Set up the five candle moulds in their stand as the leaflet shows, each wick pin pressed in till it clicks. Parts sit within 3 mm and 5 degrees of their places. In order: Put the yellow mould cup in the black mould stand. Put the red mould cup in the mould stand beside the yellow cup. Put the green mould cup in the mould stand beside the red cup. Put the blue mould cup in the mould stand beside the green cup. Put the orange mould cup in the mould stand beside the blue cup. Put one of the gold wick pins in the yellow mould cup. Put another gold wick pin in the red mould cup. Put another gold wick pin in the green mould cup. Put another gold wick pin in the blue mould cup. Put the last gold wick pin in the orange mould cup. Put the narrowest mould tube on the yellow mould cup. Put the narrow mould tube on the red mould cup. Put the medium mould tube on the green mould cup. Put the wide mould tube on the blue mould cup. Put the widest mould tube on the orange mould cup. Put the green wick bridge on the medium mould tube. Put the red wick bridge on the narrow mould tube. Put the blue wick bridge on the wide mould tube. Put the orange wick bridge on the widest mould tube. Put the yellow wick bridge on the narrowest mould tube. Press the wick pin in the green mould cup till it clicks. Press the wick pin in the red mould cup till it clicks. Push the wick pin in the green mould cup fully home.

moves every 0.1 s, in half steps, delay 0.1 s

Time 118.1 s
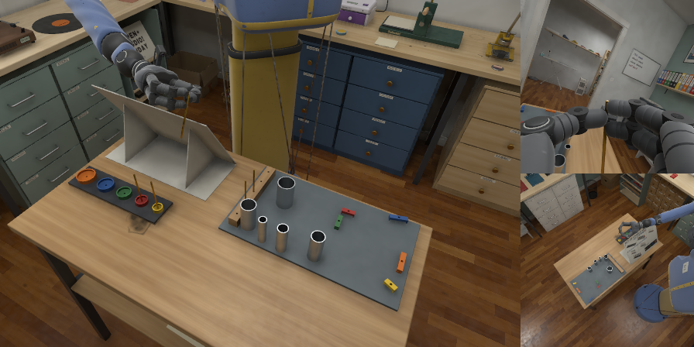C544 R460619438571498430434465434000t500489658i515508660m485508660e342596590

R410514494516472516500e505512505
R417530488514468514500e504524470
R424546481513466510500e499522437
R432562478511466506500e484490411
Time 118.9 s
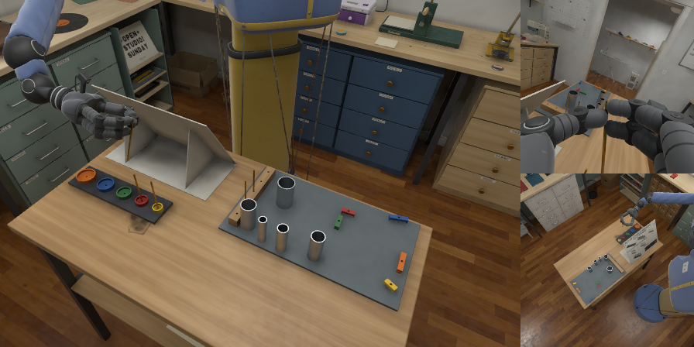C544 R426639434594518472477474406000t500489659i515508660m485508660e339593572

R447584521518480486500
R440578536518488484500
R435572545519494482500
R439572548516500484500
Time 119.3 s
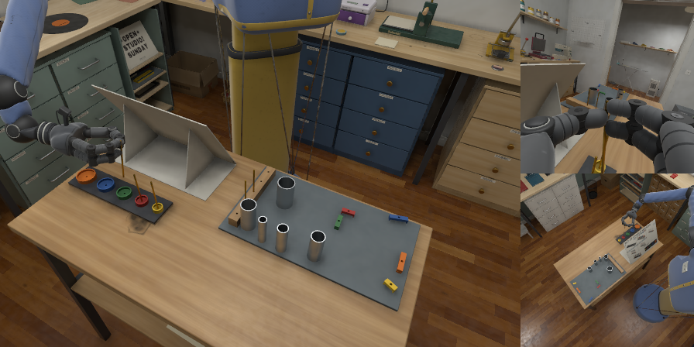C544 R413658438599509488489488401000t500489659i515508660m485508660e338585553

R450574539512506488500
R468572530507506491500
R488560516
R501538504
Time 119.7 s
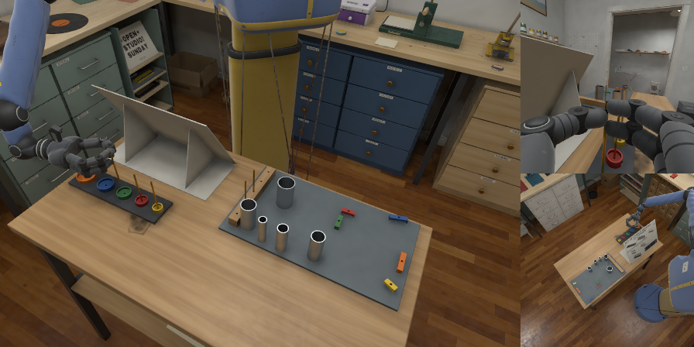C544 R401674446599499486486499401000t500489659i515508660m485508660e340590550

R504514503502500502500
hold
R501496504
hold
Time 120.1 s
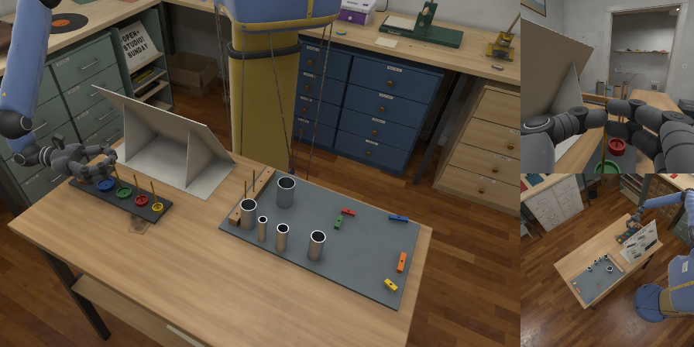C544 R401680446599500486486500401000t500489659i515508660m485508660e341592548

hold
R509502493500500498500
R514506486501500496500
R510506489
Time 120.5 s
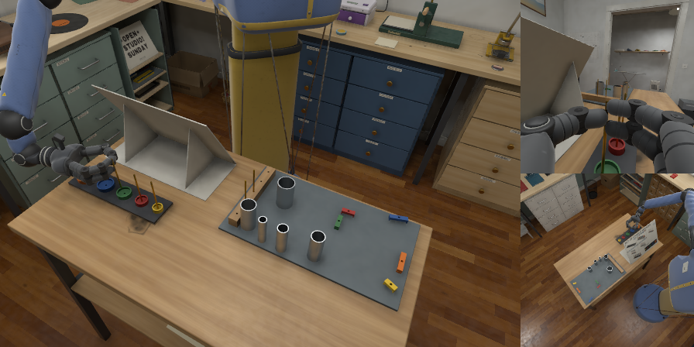C544 R402680446599499486486500401000t500489659i515508660m485508660e341593547

R506506499
R503502505
hold
hold
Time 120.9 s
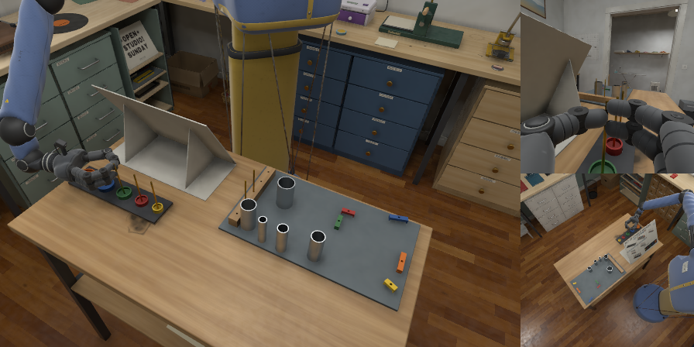C544 R403683444599498486486501401000t500489659i515508660m485508660e342595545

hold
R502498502
R502500502
R504502503
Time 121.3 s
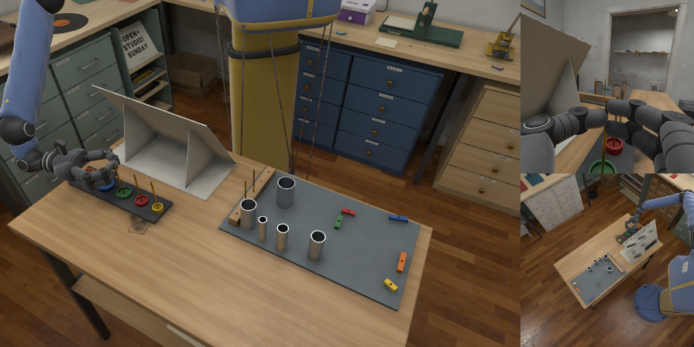C544 R403683444599498486486501401000t500489659i515508660m485508660e343595545

R504502503
R501504504
R501506504
R501504504
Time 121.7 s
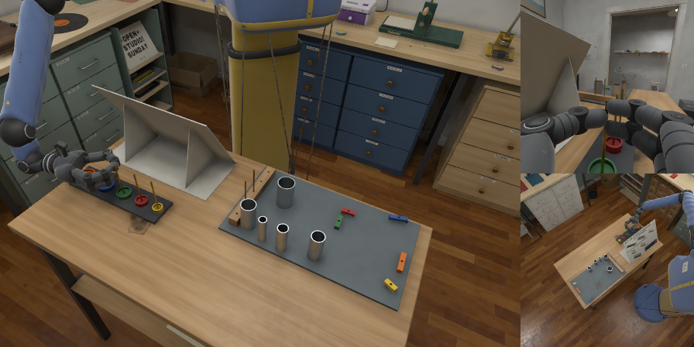C544 R403684444599498486486501401000t500489659i515508660m485508660e343596544

hold
hold
R503506505
R503510505
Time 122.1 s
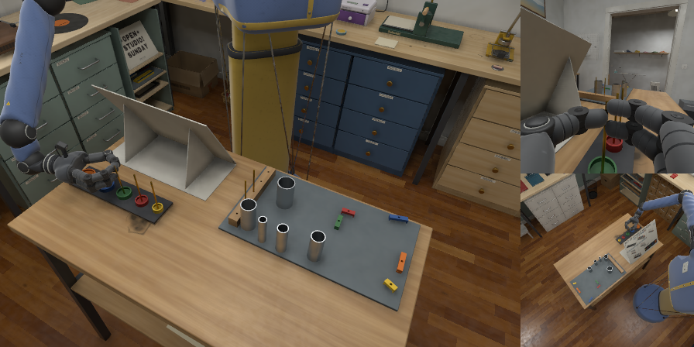C544 R403684444599498486486501401000t500489659i515508660m485508660e343596543

R501512504
R501510504
R501510504500502500500
Ri500488493m500488493
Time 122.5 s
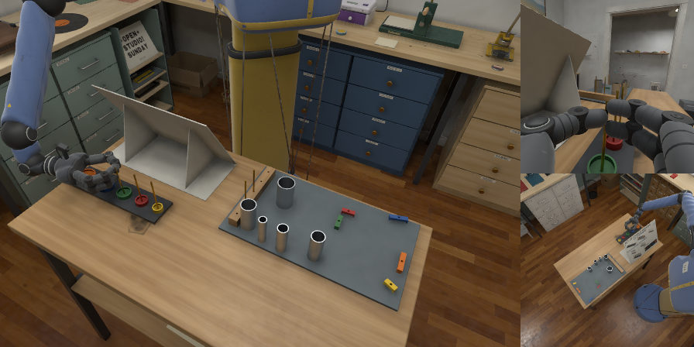C544 R403686444599498486486500401000t500489659i515509660m485508660e344597542

R501510506
hold
R501504504
R501498504500500500500
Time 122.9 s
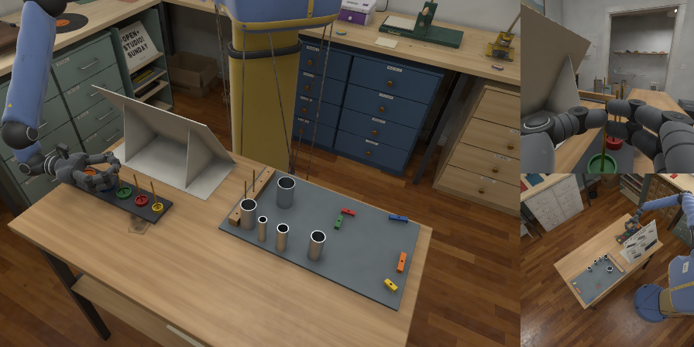C544 R403686444599498486486500401000t500489659i515508660m485508660e344597543

R501492504
R503490505
hold
R503492505
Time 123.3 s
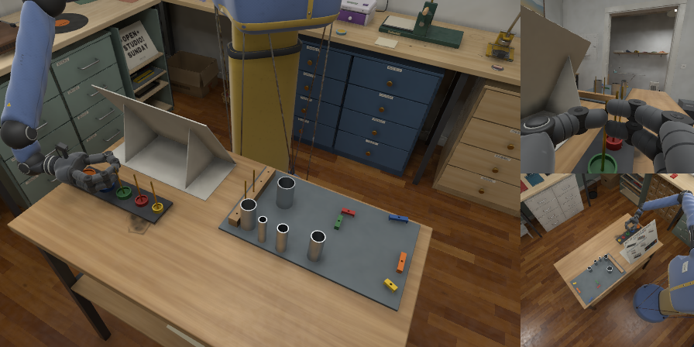C544 R403685444599498486486501401000t500489659i515508660m485508660e343597544

hold
hold
hold
R502498502t500510493i500492495m500492495
R502502502t500503499i500497499m500497499
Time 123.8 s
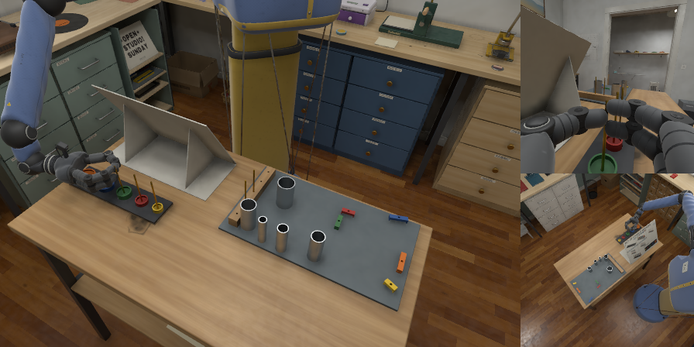C544 R403685444599498486486501401000t500489659i515508660m485508660e343597544

R503500505t500499500i500501500m500501500
R499496506t500497500i500503500m500503500
R483496508t500496500i500504500m500504500
R471490508t500495500i500506500m500506500
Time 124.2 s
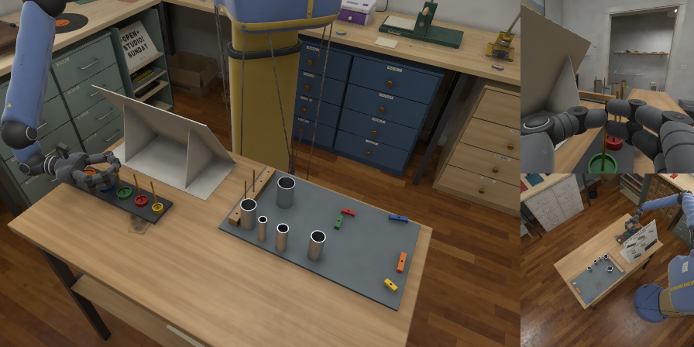C544 R403686444599498486486500401000t500488659i515509660m485509660e343597544

R475464505500500502500t500493500i500509500m500509500
R490436503
R508424499499502506500
R521420493501504508500e492496543
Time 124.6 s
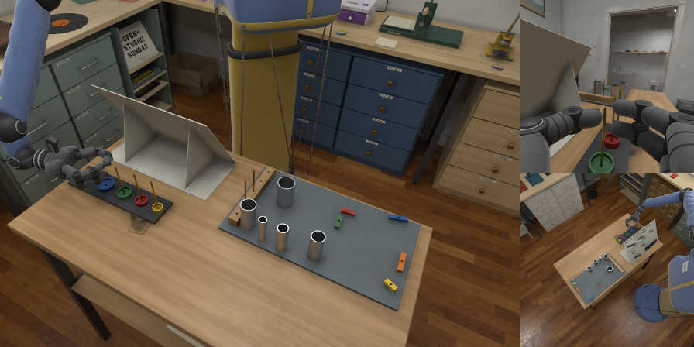C544 R397679444599499486486500401014t500481659i515517660m485517660e341592546

R530424490501506510500e499514550
R532428484500510512500e504526561
R535434483502514514500e505532563
R545436482502516516500
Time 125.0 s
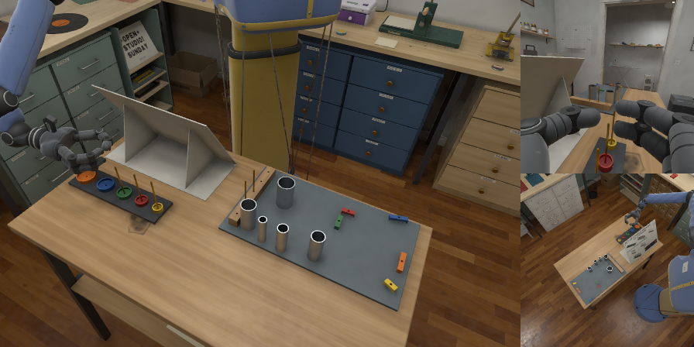C544 R402663441598508480480499402017t500480659i515519660m485519660e340594561

R562432476501520518500
R575436472503522521500e531566555
R583442471503524521500e531562539
R589450470503524521500
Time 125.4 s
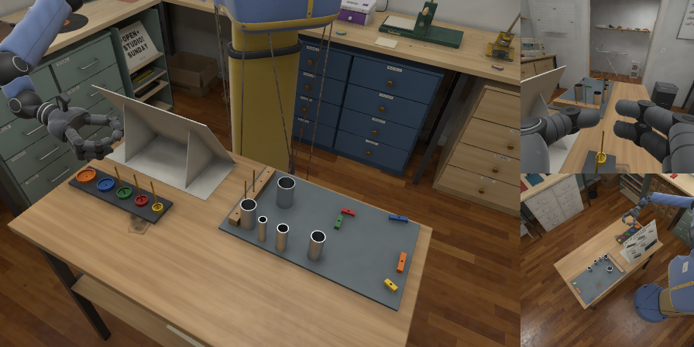C544 R415650435591523467466498406017t500480659i515519660m485519660e345606575

R591456468503526519500
R592464464501528518500
R594468463500530518500
R596474463500532516500
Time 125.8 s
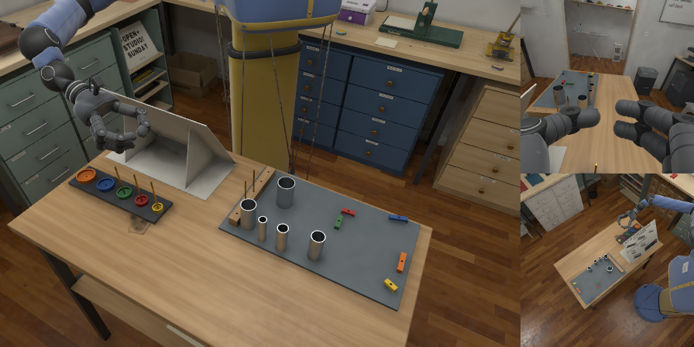C544 R434641427579537451449494414017t500480659i515519660m485519660e350616577

R599482467498534512500e517530466
R601490472497534508500e524538461
R602498476495536505500e538558459
R604506480494536503500e560582462
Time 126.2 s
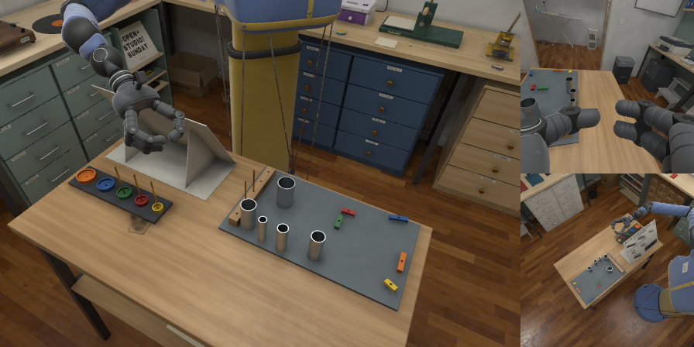C544 R455637418560544433431487429017t500480659i515519660m485519660e354622569

R607510485492534501500e583604467
R602512492492532499500e582594477
R591516501490528497500e577582495
R582518505488526496500e591590515
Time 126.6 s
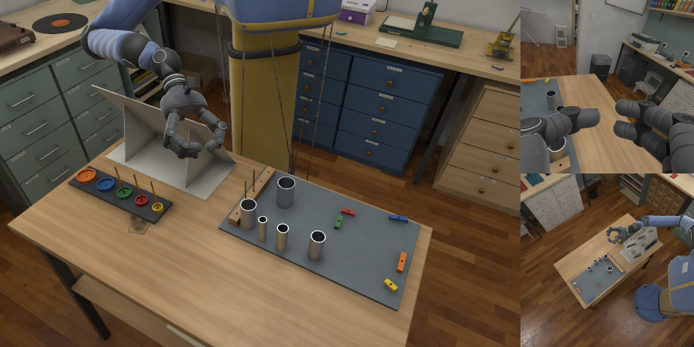C544 R476639413540541418415484450017t500480659i515519660m485519660e369641560

R572522516488522496500e608598537
R565524529488518496500e619596559
R560526535487518494500e628590566
R557530542487520494500e626576570
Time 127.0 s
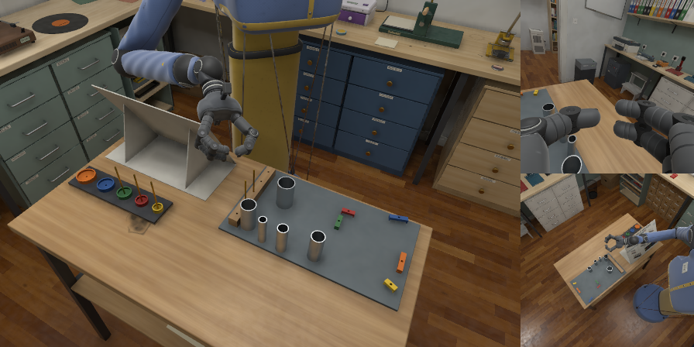C544 R492642416527534410407483466017t500480659i515519660m485519660e391661565

R553534554485520494500e613558572
R546538563483522494500e598544576
R538544576483524492500e601536599
R529548585483526490500e602522623
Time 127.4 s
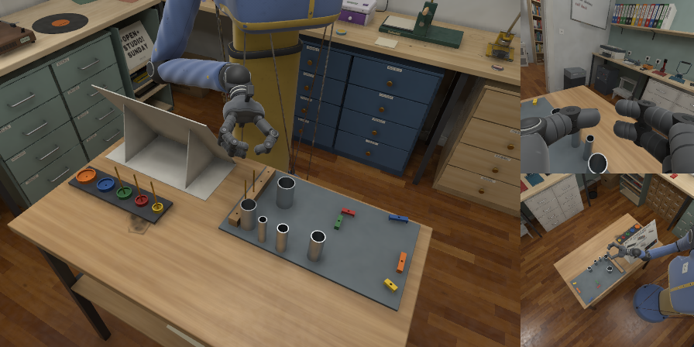C544 R502649426515523404403487481017t500480659i515519660m485519660e415675580

R518558587481526489500e583504627
R509568582481524491500e559492613
R500578571481520491500e534486590
R498588560483516492500e519486569
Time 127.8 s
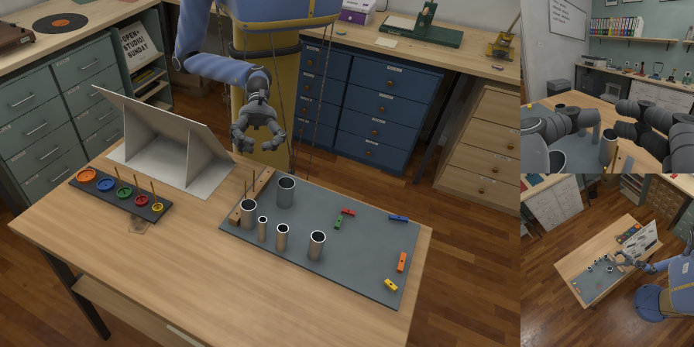C544 R505660444499510401400494500017t500480659i515519660m485519660e433676606

R496592546489510494500
R498586530492504497500
R499568510494502497500
R499544494
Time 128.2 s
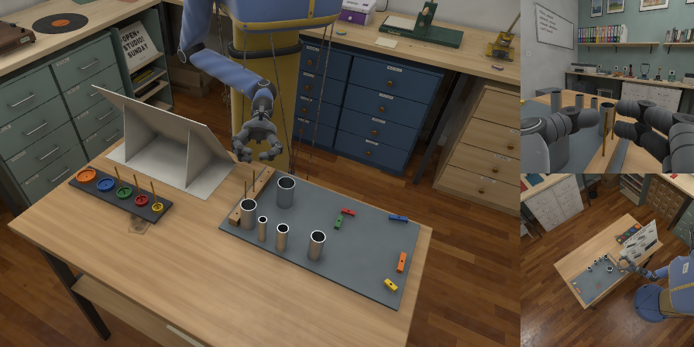C544 R504680454491501400400500509017t500480659i515519660m485519660e436674617

R501520492
hold
hold
R502498502
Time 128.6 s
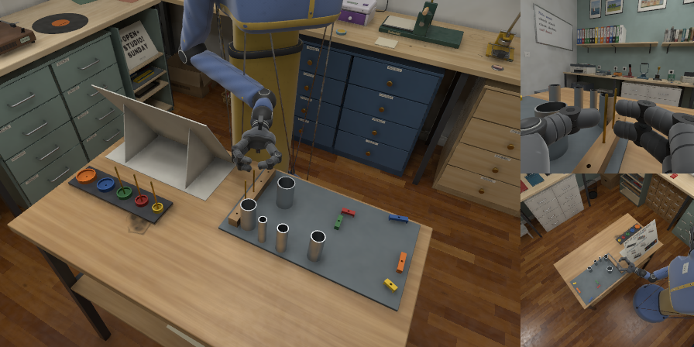C544 R503686453491500400400500509017t500480659i515519660m485519660e437674616

hold
hold
R502500500
hold
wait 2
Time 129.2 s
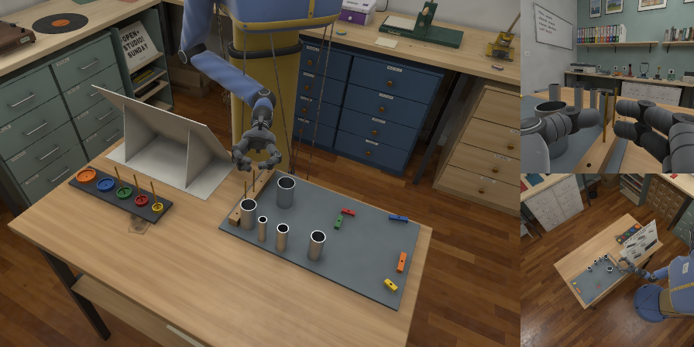C544 R503686453491500400400500509017t500480659i515519660m485519660e437674616

R502498486
R502496472
R500496470
R500496474e494506473
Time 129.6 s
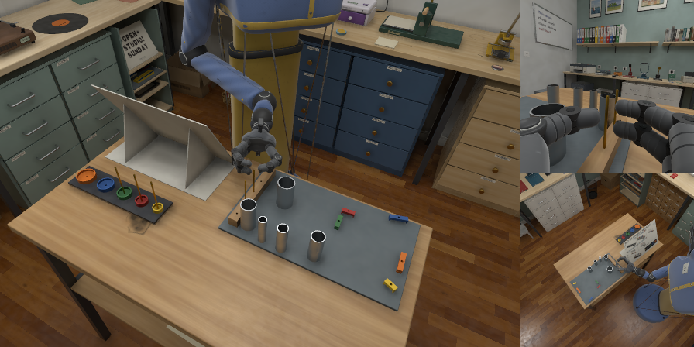C544 R503686449491500400400500509017t500480659i515519660m485519660e438675614

R499498480
R500498484
R501498492
R502498498
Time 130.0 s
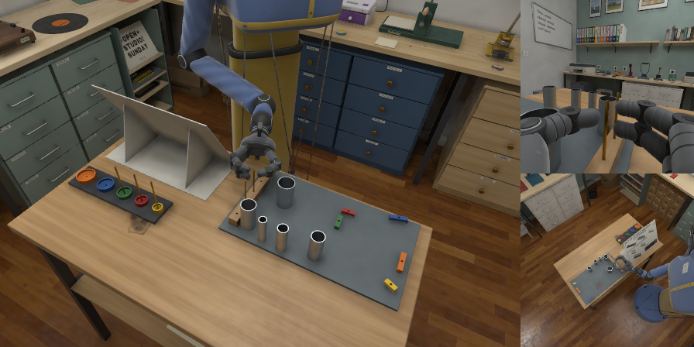C544 R503686444491500400400500509017t500480659i515519660m485519660e437677609

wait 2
Rt500506500i500495500m500496500
Rt500507500m500495500
Ri500495500m500495500
Rt500504500i500495500m500495500
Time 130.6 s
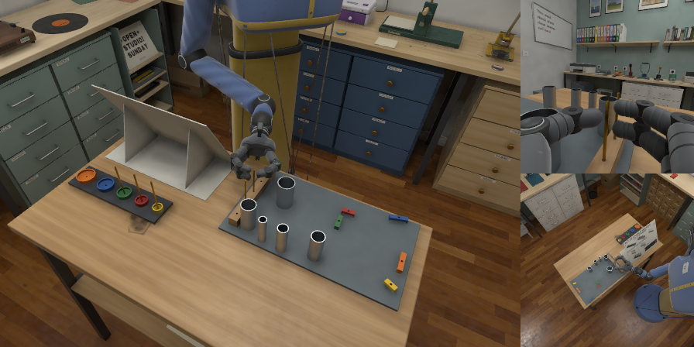C544 R503686444491500400400500509010t500484659i515516660m485517660e437677609

Rt500503500i500495500m500495500
Rt500503500i500495500m500495500
Rt500504500i500494500m500495500
Rt500500499i500499499m500499499
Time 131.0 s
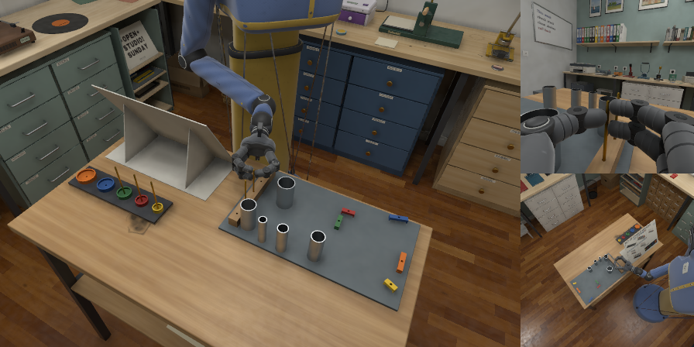C544 R503686444491500400400500509000t500488659i515511660m485511660e437677609

R502494502t500505496i500495497m500495497
R502478502t500510492i500491494m500492495
R502458502t500514490i500488493m500489493
R502436498m500489494
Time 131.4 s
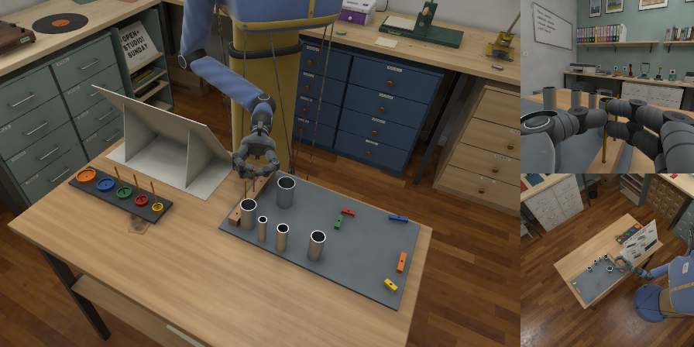C544 R503684444491500400400500509000t500489658i515509660m485509660e437677609

R501418492502498500500
R501408478504496499500e486506472
R499406462506492499500
R497410449508488499500
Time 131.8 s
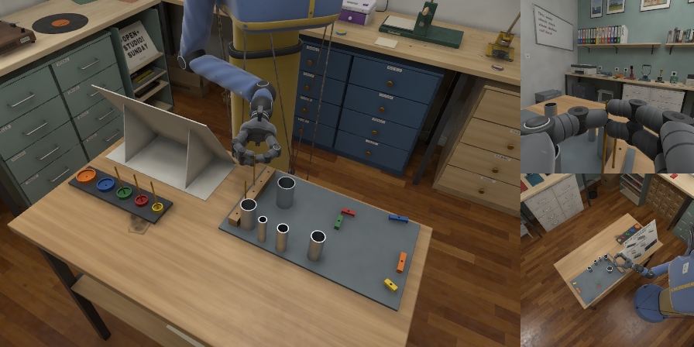C544 R503668441493502400400501507000t500489659i515509660m485509660e437677606

R492412440508482499500
R486416438508476499500e424490419
R476416440510472501500e418482434
R462424450508470501500e396466447
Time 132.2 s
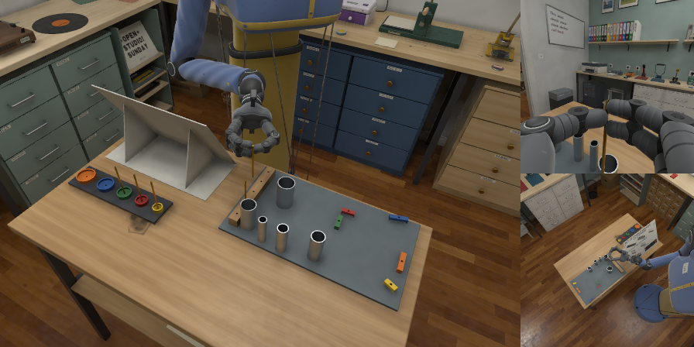C544 R501649428506509401400501495000t500489659i515509660m485509660e427678590

R453432459506468501500e364446447
R446442466504468501500e342424448
R437452475504470503500e340410458
R428460480504470503500e353404469
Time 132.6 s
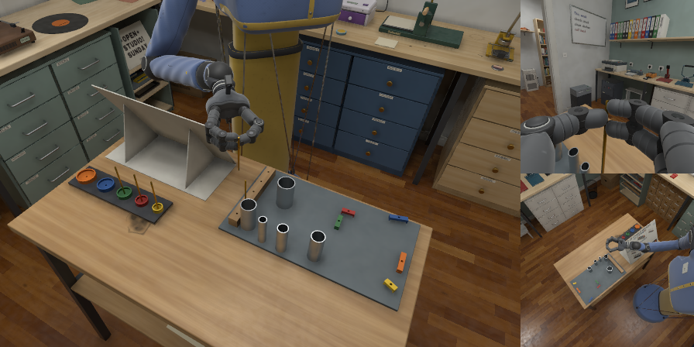C544 R492634418527514405404501473000t500489659i515509660m485509660e404669579

R417470486504468501500e376408491
R406480491504466499500e412426510
R397496500505464497500e428434524
R394512507503464494500
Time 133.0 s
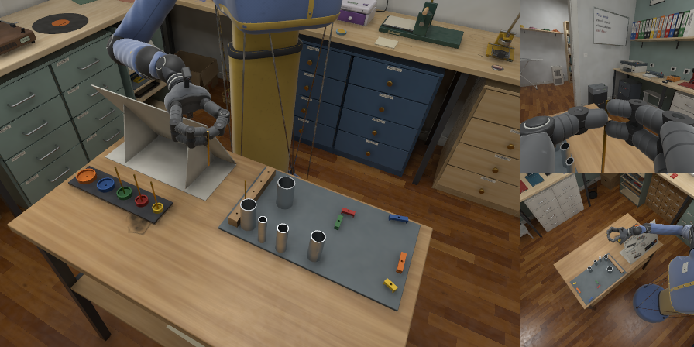C544 R474628414548516413412501452000t500489659i515509660m485509660e380652577

R395520512501464492500
R397524512499464492500
R399526516497466492500
R400528524495466489500
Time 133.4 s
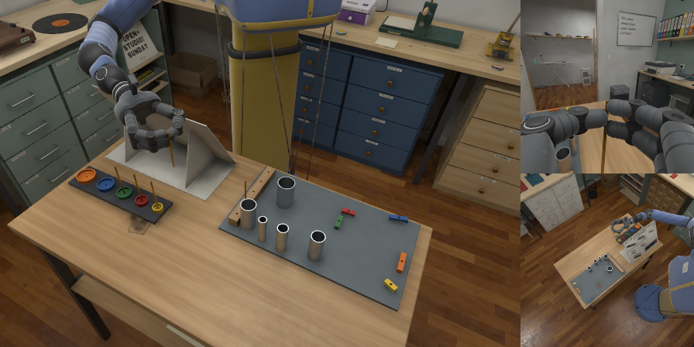C544 R451632416569514429428505431000t500489658i515509660m485509660e365637581

R403528531496468487500
R404524535496470487500e456440486
R404524537495470489500
R404526539495472491500
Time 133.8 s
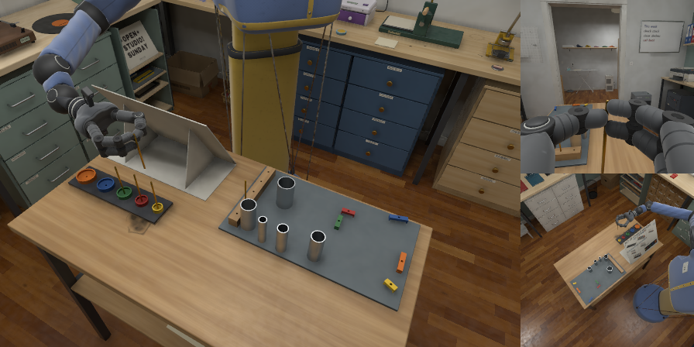C544 R430638422585505447447508416000t500489658i515509660m485509660e356625581

R408530540495476493500
R413536542494476497500
R421542548494476499500
R426548552494478501500
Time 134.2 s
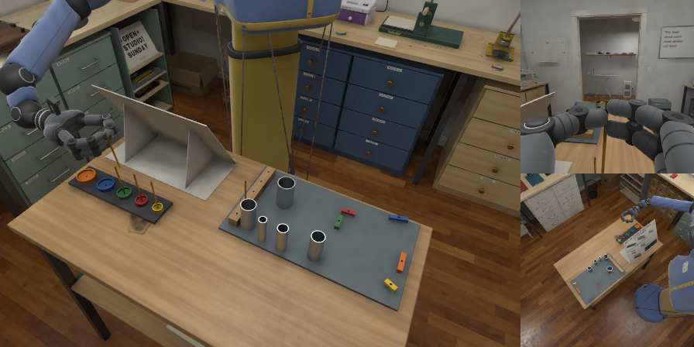C544 R410645431593499464464506407000t500489658i515509660m485509660e347610575

R435554560495478503500
R441556564495478503500
R446558565495482503500
R449564564498486502500
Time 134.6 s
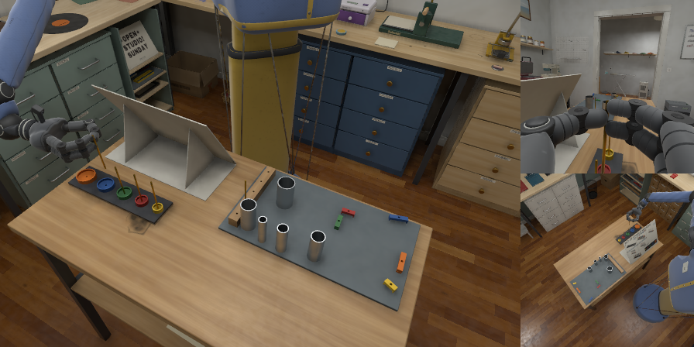C544 R395657443598499479479502402000t500489658i515509660m485509660e338589563

R458570553500490500500
R468572540
R482562526
R494546513500500502500t500514491i500489494m500488493
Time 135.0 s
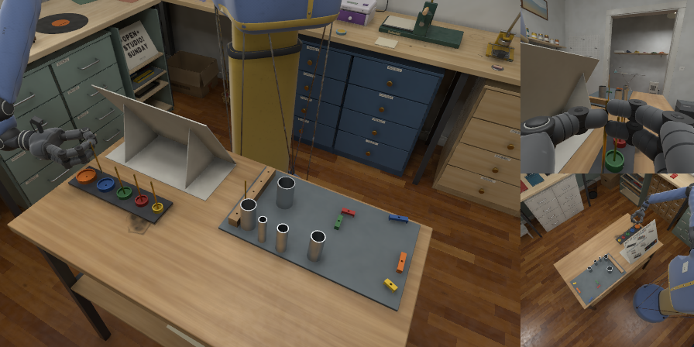C544 R386673454599499486486500401000t500489658i515509660m485509660e337582551

R501524506
R501504504500500502500
hold
hold
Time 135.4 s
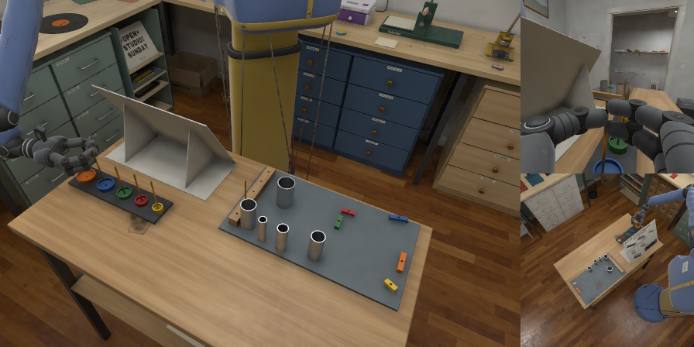C544 R384680455599500486486500401000t500490659i515509660m485509660e338585548

hold
hold
R503494506
hold
hold
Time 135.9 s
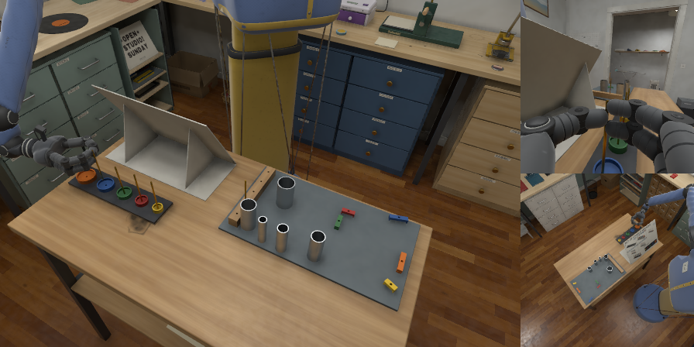C544 R384680455599500486486500401000t500490659i515509660m485509660e338584548

hold
R507500493498500498500
R512504486
R512506489
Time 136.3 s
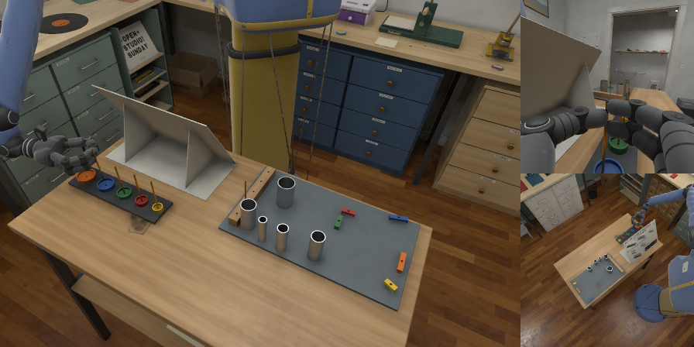C544 R385680455599499486486500401000t500490659i515509660m485509660e339585548

R506506497
R502502502
hold
hold
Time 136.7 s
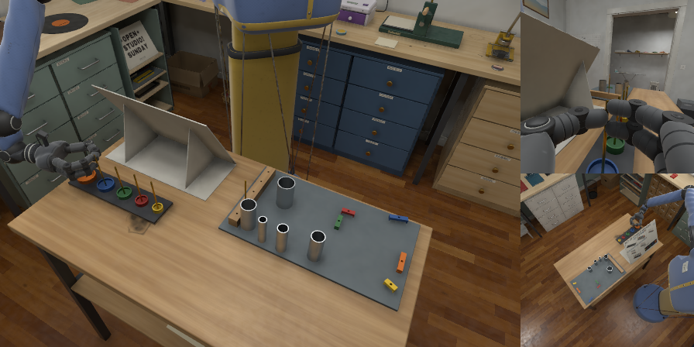C544 R386682453599499486486500401000t500490659i515509660m485509660e340587546

R503496505
hold
R504498503
R504500503
R503502505
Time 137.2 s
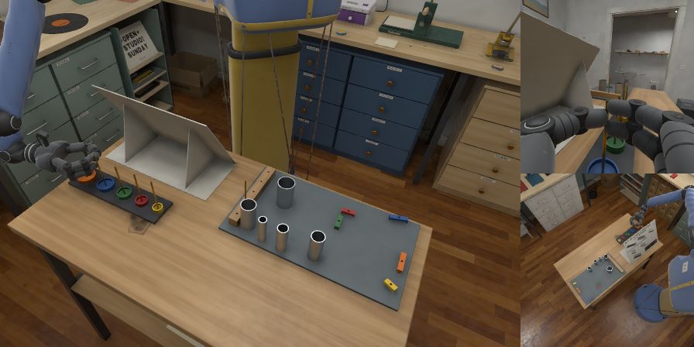C544 R386683453599499486486500401000t500490659i515509660m485509660e340587546

R503502505
R501504504
R501504504
hold
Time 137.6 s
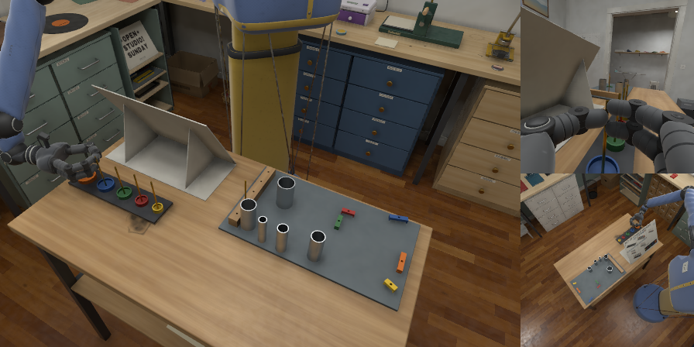C544 R386684453599499486486500401000t500490659i515509660m485509660e340588545

hold
R503496505
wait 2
R502500502
R502506502
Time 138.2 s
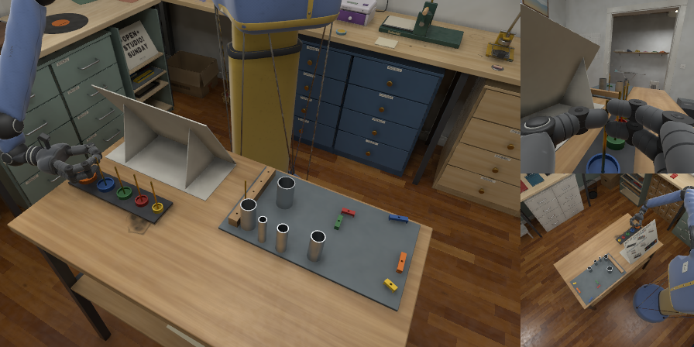C544 R386685453599499486486500401000t500490659i515509660m485509660e340589545

R501506504
R501508506500500500500
R501508504
R501510504
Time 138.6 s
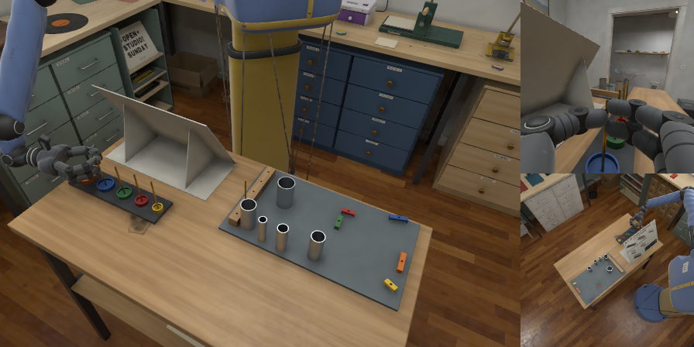C544 R386686452599498486486499401000t500490659i515509660m485509660e341589544

hold
R501508506
R501502504
R501494504
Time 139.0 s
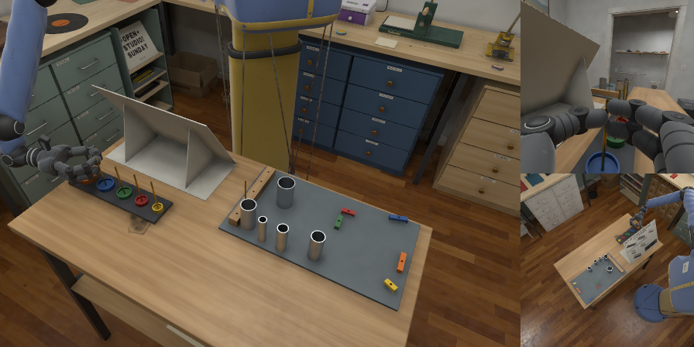C544 R386686453599499486486499401000t500490659i515509660m485509660e341590543

R501490504
R503488505
hold
hold
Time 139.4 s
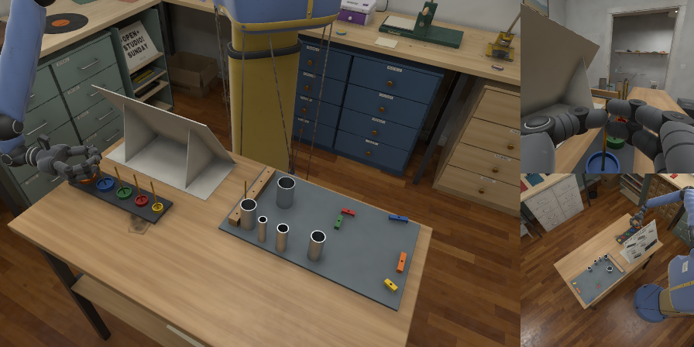C544 R386685452599499486486500401000t500490659i515509660m485509660e340589544

hold
hold
R501500504t500511493i500491495m500491495
R501502504t500504498i500497499m500497499
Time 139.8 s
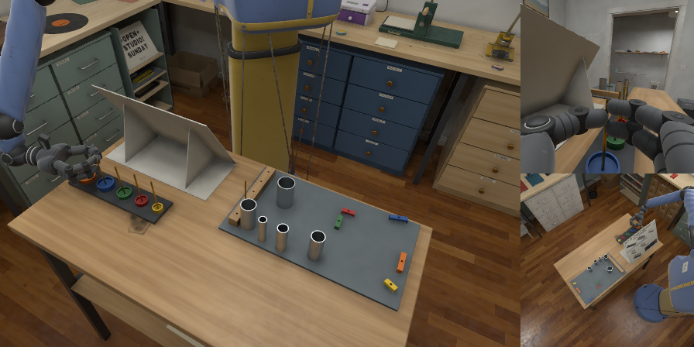C544 R386685453599499486486500401000t500490659i515509660m485509660e340589544

Rt500499500i500501500m500501500
R499496504t500498500i500502500m500502500
R483494506t500496500i500504500m500504500
R469488508t500495500i500505500m500505500
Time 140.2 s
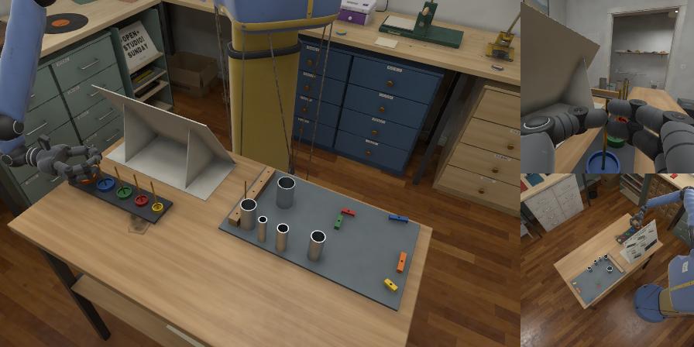C544 R385686453599498486486500401000t500488659i515510660m485510660e341589544

R477462507t500492500i500509500m500509500
R494434501500502502500
R513420492501502506500e492468515
R530418486501504508500i500502500e492490515
